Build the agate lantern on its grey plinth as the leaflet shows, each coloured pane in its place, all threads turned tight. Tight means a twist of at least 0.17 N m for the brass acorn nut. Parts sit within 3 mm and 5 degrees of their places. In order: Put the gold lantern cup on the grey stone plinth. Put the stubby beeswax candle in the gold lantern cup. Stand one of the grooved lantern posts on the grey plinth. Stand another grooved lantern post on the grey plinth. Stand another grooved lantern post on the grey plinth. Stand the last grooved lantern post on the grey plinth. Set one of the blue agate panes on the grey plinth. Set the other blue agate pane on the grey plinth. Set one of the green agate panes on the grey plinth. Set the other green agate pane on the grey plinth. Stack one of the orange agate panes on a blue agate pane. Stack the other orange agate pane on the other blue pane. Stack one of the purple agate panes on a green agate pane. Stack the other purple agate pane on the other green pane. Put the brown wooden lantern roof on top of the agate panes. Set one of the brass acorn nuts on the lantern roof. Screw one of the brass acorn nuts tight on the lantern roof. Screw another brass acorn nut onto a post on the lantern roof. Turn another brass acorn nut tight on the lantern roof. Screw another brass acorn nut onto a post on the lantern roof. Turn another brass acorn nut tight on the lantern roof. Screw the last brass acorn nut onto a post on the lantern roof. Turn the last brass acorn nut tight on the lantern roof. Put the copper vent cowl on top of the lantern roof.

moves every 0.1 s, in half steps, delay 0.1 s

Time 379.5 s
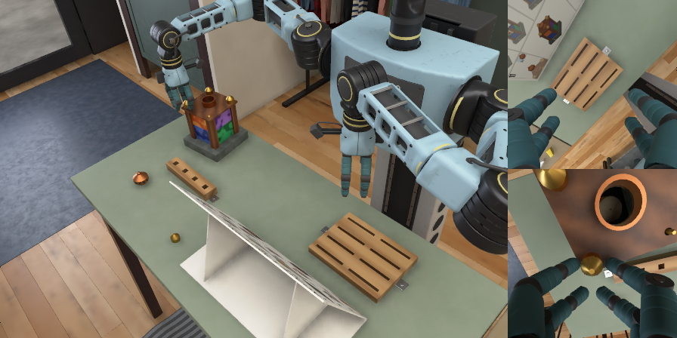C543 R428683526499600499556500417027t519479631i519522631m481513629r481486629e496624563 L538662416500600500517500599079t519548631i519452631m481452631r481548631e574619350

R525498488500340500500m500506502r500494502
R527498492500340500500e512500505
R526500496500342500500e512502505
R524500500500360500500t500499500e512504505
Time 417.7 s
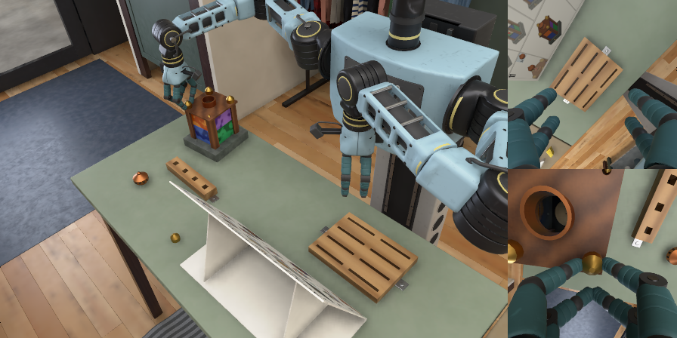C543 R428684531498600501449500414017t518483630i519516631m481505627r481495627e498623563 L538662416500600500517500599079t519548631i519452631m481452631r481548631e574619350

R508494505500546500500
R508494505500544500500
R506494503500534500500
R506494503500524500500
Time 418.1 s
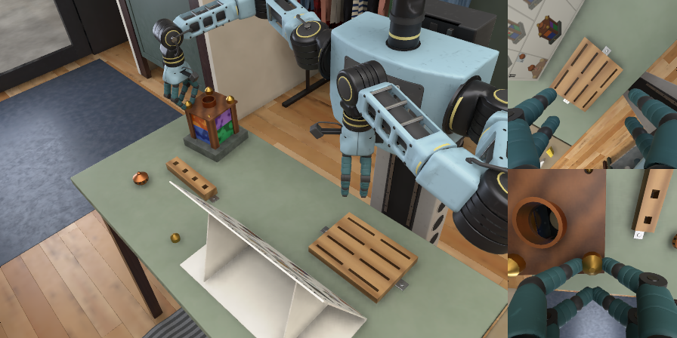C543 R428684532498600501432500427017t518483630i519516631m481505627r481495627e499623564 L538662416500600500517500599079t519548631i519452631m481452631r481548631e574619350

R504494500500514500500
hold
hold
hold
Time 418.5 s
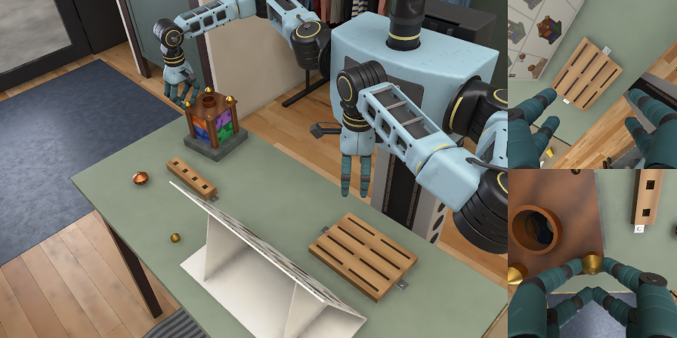C543 R429684532499600501425500434017t518483630i519516631m481505627r481495627e499622564 L538662416500600500517500599079t519548631i519452631m481452631r481548631e574619350

hold
Rt501513495i499480491m500487493r500512493
Rt500499500i500501500m500501500r500501500
Rt500498500i500502500m500502500r500498500
Rt500496500i500504500m500504500r500496500
Rt500496500i500504500m500508501r500491501
Rt501495500i500504500m500511503r500489503
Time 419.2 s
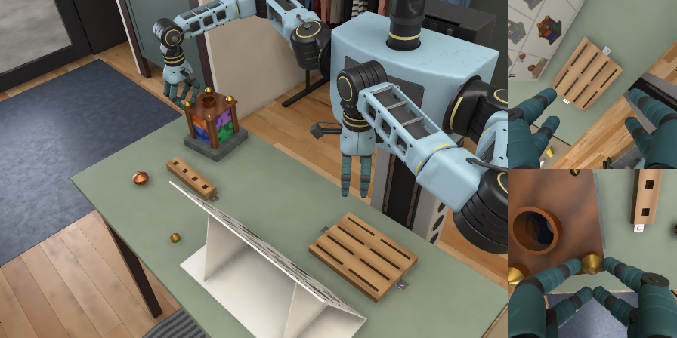C543 R428683532499600501425500434023t518480631i519519632m481508628r481493627e499622564 L538662416500600500517500599079t519548631i519452631m481452631r481548631e574619350

R504498500t501498500i500502500m500511503r500489503
Rt501500500m500508502r500492502
R500498498500474500500m500505501r500494501
R497496492500426500500e490510497
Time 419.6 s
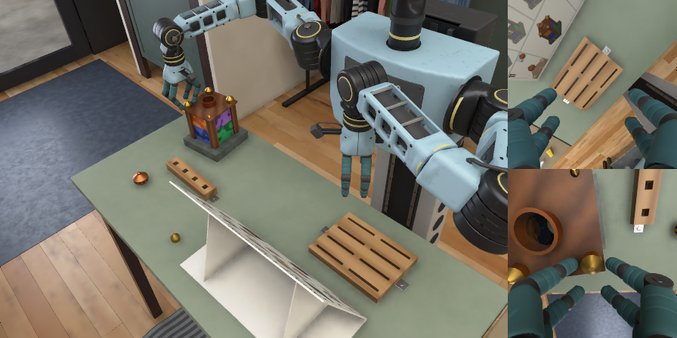C543 R429683532499600501424500435030t519476631i519522631m481519630r481482630e499622564 L538662416500600500517500599079t519548631i519452631m481452631r481548631e574619350

R493496483500382500500t500502500i500496499m500498500r500502500
R494496479500356500500t500505499i500490497m500492498r500508498
R498498476500346500500t500501500i500496499m500498500r500501500
R502500476500342500500i500502500m500503501r500497501e492506497
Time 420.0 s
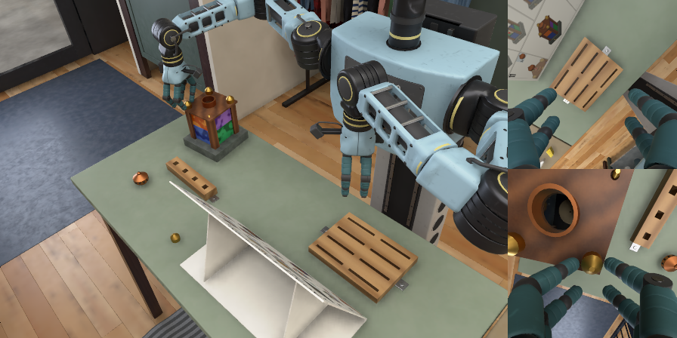C543 R427683530498600500467500406024t519479631i519519631m481519630r481481630e497623563 L538662416500600500517500599079t519548631i519452631m481452631r481548631e574619350

R506500480500366500500i500504501e492508497
R505500486500410500500i500504501
R505498492500452500500
R504498496i500501500
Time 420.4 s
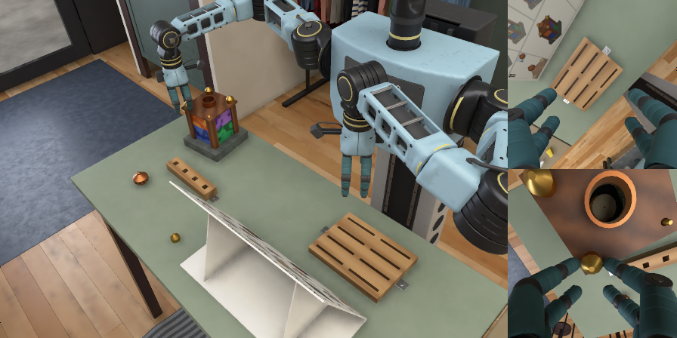C543 R427683527499600499540500409026t519479631i519521631m481521631r481479631e496624563 L538662416500600500517500599079t519548631i519452631m481452631r481548631e574619350

hold
hold
hold
hold
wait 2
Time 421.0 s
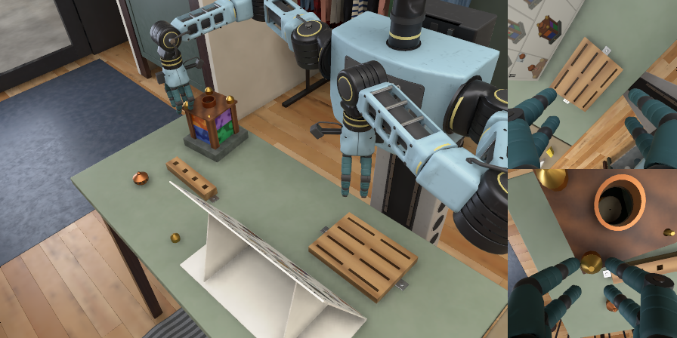C543 R428683526499600499548500412027t519479631i519522631m481521631r481479631e496624563 L538662416500600500517500599079t519548631i519452631m481452631r481548631e574619350

R502502500
hold
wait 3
Rt500504500i500495500m500495500r500505500
hold
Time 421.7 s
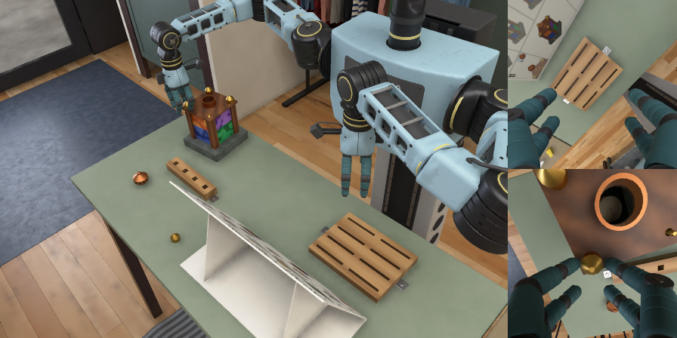C543 R428683526499600499548500412027t519479631i519522631m481521631r481479631e496624563 L538662416500600500517500599079t519548631i519452631m481452631r481548631e574619350

Rt500504500i500495500m500495500r500505500
Rt500499500i500499500m500495500r500505500
Rm500495500r500505500
Rm500495500r500505500
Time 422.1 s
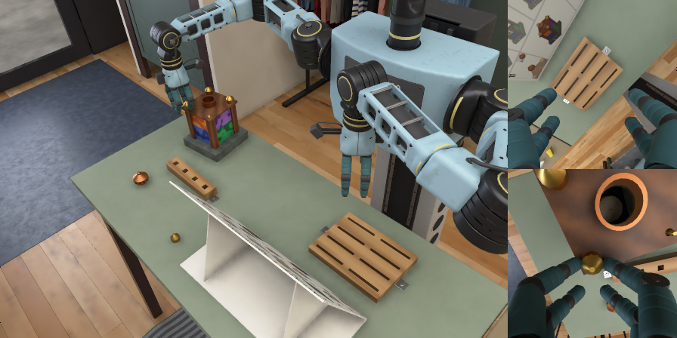C543 R428683527499600499548500412022t519481631i519519631m481516631r481484631e496624563 L538662416500600500517500599079t519548631i519452631m481452631r481548631e574619350

Rm500495500r500505500
Rm500495500r500505500
Rm500495500r500505500
Rm500495500r500505500
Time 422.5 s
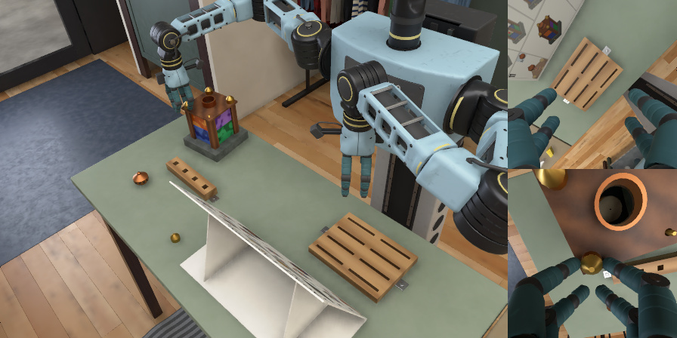C543 R428683526499600499548500412023t519479631i519519631m481511631r481490631e496624563 L538662416500600500517500599079t519548631i519452631m481452631r481548631e574619350

Rm500495500r500505500
Rt500509497i500486495m500488494r500512494
Rt500518493i500472487m500476485r500524485
Rt500525488i500463478m500467474r500532475
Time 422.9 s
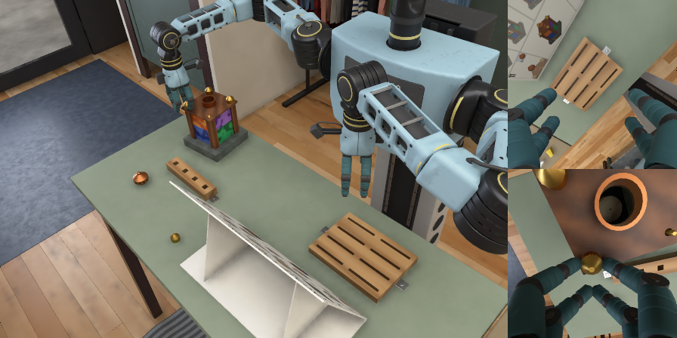C543 R428684526499600499548500412020t519481630i519517631m481506631r481494631e496624563 L538662416500600500517500599079t519548631i519452631m481452631r481548631e574619350

R502496502500510502500t500523489m500468476
R502496504500526502500t500523489m500468476r500531476
R499496508500542500500
R499496508500550500500
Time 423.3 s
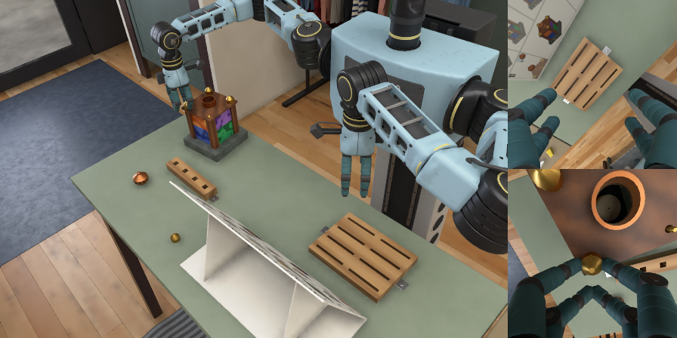C543 R427684527498600499542500409017t518483630i519516631m481505630r481495630e496624563 L538662416500600500517500599079t519548631i519452631m481452631r481548631e574619350

R499496508500546500500
hold
R502496502502516500500
hold
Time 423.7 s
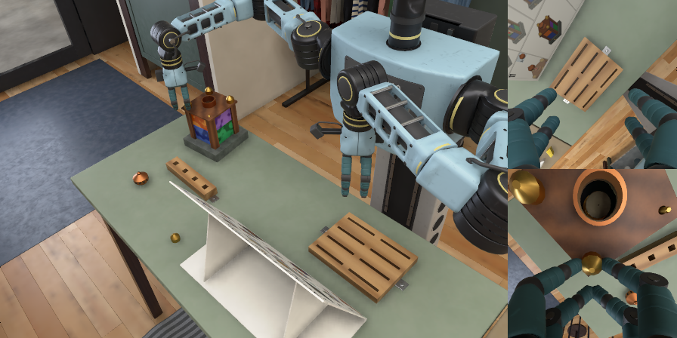C543 R427684528498600499521499402018t518483630i519516631m481505630r481495630e496624563 L538662416500600500517500599079t519548631i519452631m481452631r481548631e574619350

hold
hold
hold
R502496502500512500500
R504496504500522500500
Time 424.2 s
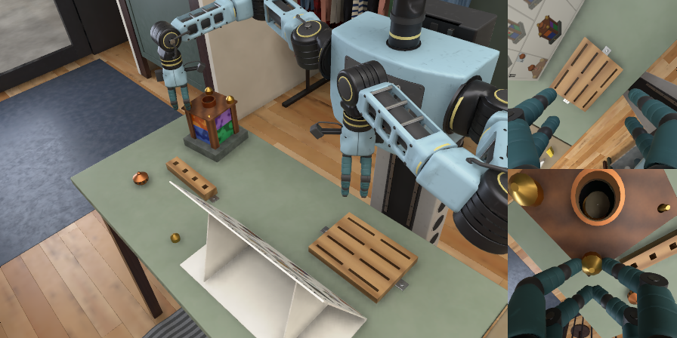C543 R427684528498600500519500402018t518483630i519516631m481505630r481495630e496623563 L538662416500600500517500599079t519548631i519452631m481452631r481548631e574619350

R504496504500526500500
R504496502500520500500
R502496502500514500500
hold
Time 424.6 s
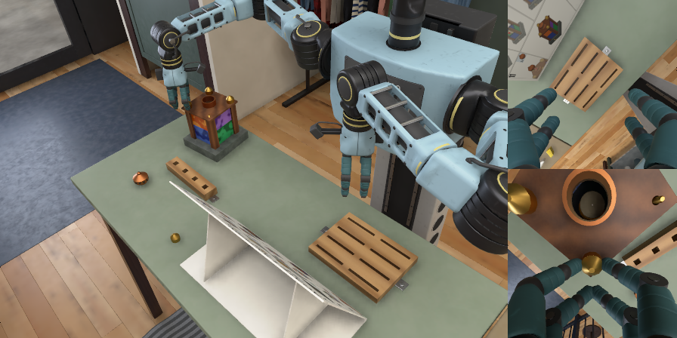C543 R427684528498600500508500400018t518483630i519516631m481505630r481495630e497623563 L538662416500600500517500599079t519548631i519452631m481452631r481548631e574619350

hold
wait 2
R504494500t500512496i500480492m500482490r500517490
Rt500499500i500499500m500501500r500501500
R504492500t500498500i500502500m500502500r500498500
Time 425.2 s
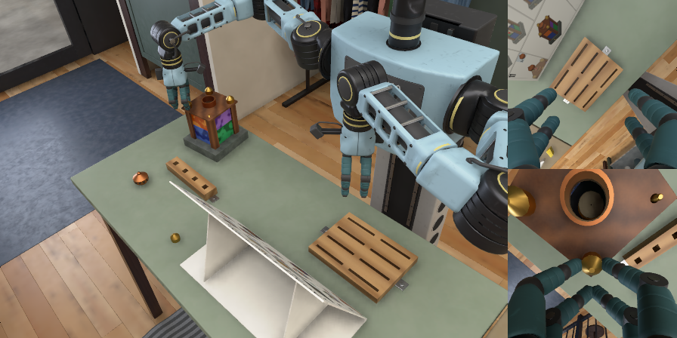C543 R427683529498600500505500400019t518482630i519517631m481506630r481494630e497623563 L538662416500600500517500599079t519548631i519452631m481452631r481548631e574619350

Rt500496500i500504500m500504500r500496500
Rt500493500i500506499m500511500r500488500
Rt500493500i500506499m500514500r500486500
Rt500498501i500502500r500488501
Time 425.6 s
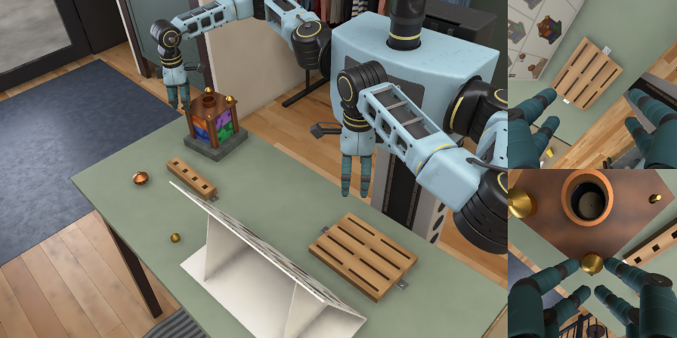C543 R427683529498600500505500400030t518476630i519522631m481512631r481488630e497623563 L538662416500600500517500599079t519548631i519452631m481452631r481548631e574619350

Rt500503500r500492500
R502496498t501501500i500501500m500506500r500494500
R502482498
R502464496500498500500r500497500
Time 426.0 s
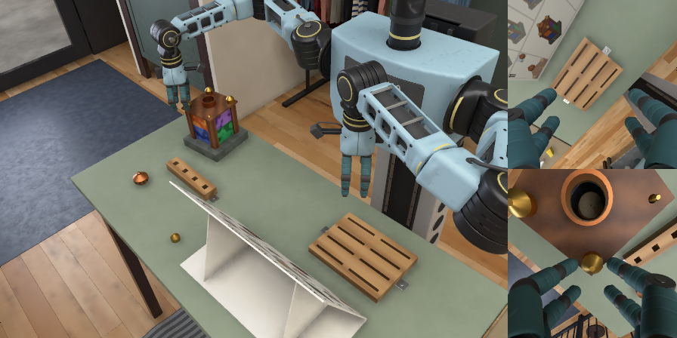C543 R427683528498600500505500400032t518476631i519524631m481523631r481477631e497623563 L538662416500600500517500599079t519548631i519452631m481452631r481548631e574619350

R502452480500496500500e492508497
R502448454500490500500
R500462410500482500500
R498482369500474500500
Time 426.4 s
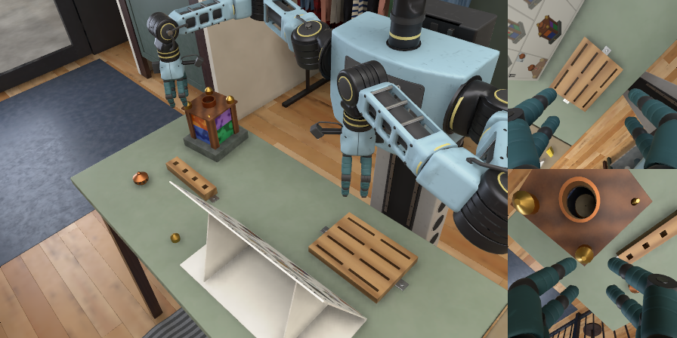C543 R427676524498600500508500400034t519475630i519525631m481525631r481475631e495624562 L538662416500600500517500599079t519548631i519452631m481452631r481548631e574619350

R496504339502468498500
R495522327500466498500
R496534321500464500500
R498542321498464500500
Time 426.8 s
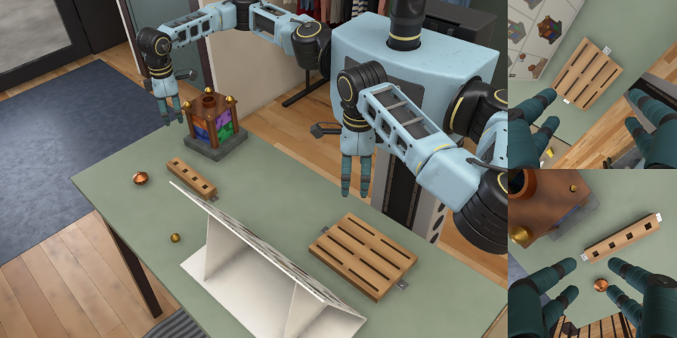C543 R426676499499600501525501403034t519475630i519525631m481525631r481475631e482627554 L538662416500600500517500599079t519548631i519452631m481452631r481548631e574619350

R498548321498464500500
R500554321498464500500e415538378
R498560323498464500500
R498564325498464502500
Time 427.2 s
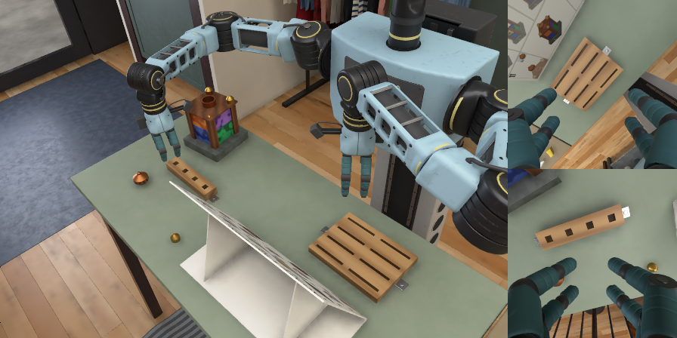C543 R425685471501600500544500410034t519475630i519525631m481525631r481475631e467633538 L538662416500600500517500599079t519548631i519452631m481452631r481548631e574619350

R497570329498466502500
R499576333498466502500
R500586345500468502500
R500588363500472502500
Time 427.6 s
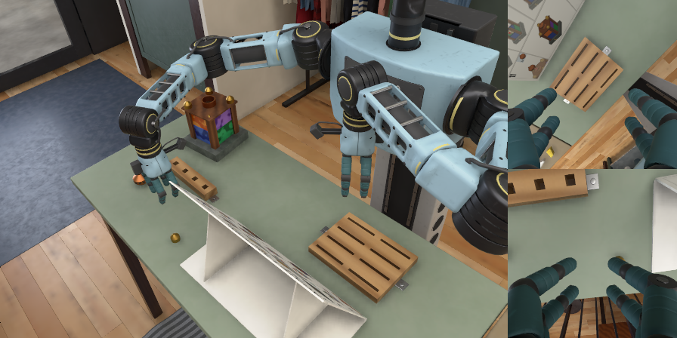C543 R424698440501600501562500422034t519475630i519525631m481525631r481475631e457641509 L538662416500600500517500599079t519548631i519452631m481452631r481548631e574619350

R501580402498480504500
R501564440498488504500
R500542472
hold
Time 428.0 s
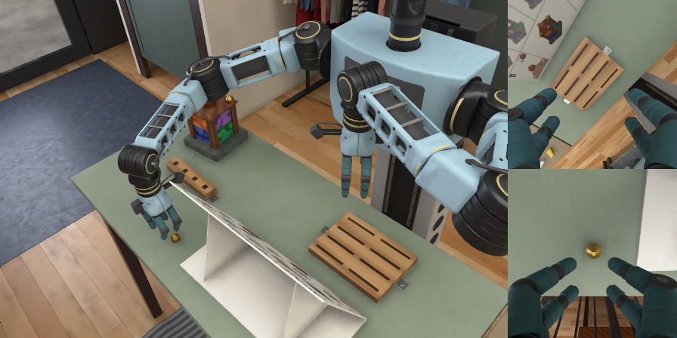C543 R424708427501600501569500427034t519475630i519525631m481525631r481475631e458645496 L538662416500600500517500599079t519548631i519452631m481452631r481548631e574619350

hold
hold
hold
hold
R504510502
